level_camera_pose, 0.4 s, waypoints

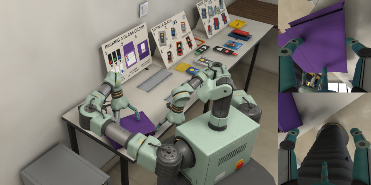R 163 1099 1126, -13 99 -8, 98 12 -19, 142, tips 0 -81 147, 71 41 147, -71 41 147. L -76 1047 1159, 21 95 -21, -64 30 70, 125, tips 0 70 147, 61 -35 147, -61 -35 147. Base. Camera 1134, 0 60 80, 100 0 0
R541775531487599492598512481142t500500500i500500500m500500500 L481762540521595479436530570125t500500500i500500500m500500500 B500500500

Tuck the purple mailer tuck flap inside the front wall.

R540774533487599492598512481142t500499499 L481762540521595479436530571123i499501500
